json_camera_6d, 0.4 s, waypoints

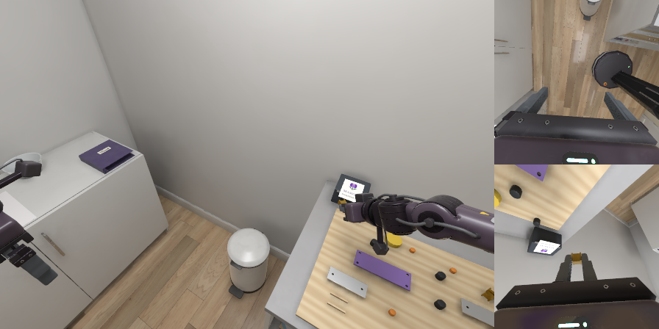R 306 132 709, -10 10 99, -99 9 -11, 19. L -385 168 406, 0 77 64, 89 29 -35, 110. Base. Camera 740, 0 -77 -64
{"right": {"position": [0.306, 0.132, 0.709], "rotation": [0.100, 0.991, -0.089, -0.990, 0.090, -0.112], "gripper": 0.019}, "left": {"position": [-0.385, 0.168, 0.406], "rotation": [0.452, -0.570, 0.686, 0.892, 0.286, -0.350], "gripper": 0.110}, "base": [0.000, 0.000, 0.000]}

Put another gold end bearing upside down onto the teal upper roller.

{"right": {"position": [0.305, 0.132, 0.708], "rotation": [0.100, 0.991, -0.089, -0.990, 0.090, -0.111], "gripper": 0.010}, "left": {"position": [-0.386, 0.169, 0.406], "rotation": [0.452, -0.570, 0.686, 0.892, 0.286, -0.350], "gripper": 0.110}, "base": [0.002, -0.002, -0.030]}
